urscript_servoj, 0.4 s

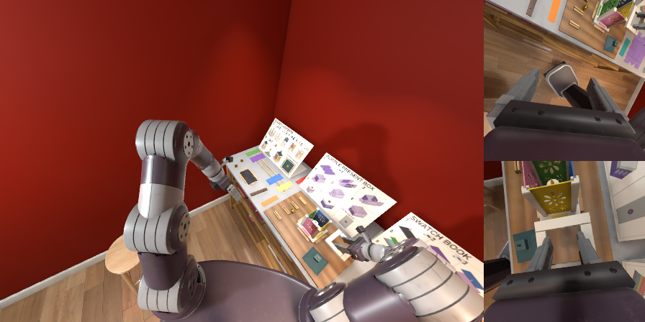R joints 55 37 80 35 53 45 39, 376 -417 127, 44 36 -82, 66 -75 2, 48. L joints 6 24 12 112 42 39 101, 429 134 345, 5 -41 -91, -63 -72 29, 94. Torso joints 888. Base. Camera 22 13 967, 70 13 -71, 18 -98 0
servoj([0.9548, 0.6375, 1.4047, 0.6153, 0.9321, 0.7792, 0.6855]) # right
rq_move(124) # right
servoj([0.1071, 0.4265, 0.2179, 1.9505, 0.7269, 0.6764, 1.7592]) # left
rq_move(0) # left
set_torso([0.888])
set_base([0.000, 0.000, 0.0000])

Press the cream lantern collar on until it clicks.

servoj([0.7924, 0.3594, 1.4460, 0.7868, 0.9777, 0.7613, 0.8320]) # right
rq_move(65) # right
set_base([0.000, 0.000, 0.0004])
